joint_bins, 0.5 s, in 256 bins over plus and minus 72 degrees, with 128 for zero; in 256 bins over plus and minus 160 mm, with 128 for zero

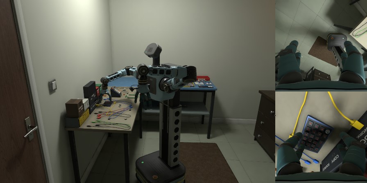R joints 95 99 -109 104 83 -76 13, 365 -527 856, 1 -4 -100, 99 -12 1, 94, tips 18 -55 131, 19 55 131, -19 55 131, -19 -55 132. L joints -5 120 21 103 123 -96 111, 409 369 1136, 0 0 -100, -1 -100 0, 112, tips 19 66 131, 19 -66 131, -19 -66 131, -19 66 131. Torso joints 675. Base. Camera 977 1369 1600, -44 -84 -31, -88 47 -1

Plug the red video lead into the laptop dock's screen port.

135 137 124 126 130 126 152 215 128 128 128 128 128 128 128 128 128 128 128 128 128 128 128 128 128 128 128 255 128 128 128 128 128 128 128 128 128 128 128 128 128 128 128 128
